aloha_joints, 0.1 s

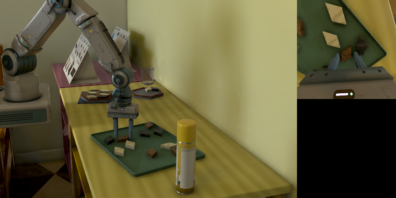R joints 48 42 10 107 -13 32 -94, 435 -322 30, 0 0 -100, -90 44 0, 45. Torso joints 523. Base. Camera 182 -1650 592, 24 92 -30, 97 -26 0
[0.838, 0.730, 0.168, 1.873, -0.219, 0.553, -1.637, 0.41, 0.523, 0.000, 0.000, 0.000]

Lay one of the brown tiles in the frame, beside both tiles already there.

[0.836, 0.737, 0.166, 1.873, -0.221, 0.545, -1.635, 0.41, 0.523, 0.000, 0.000, 0.000]
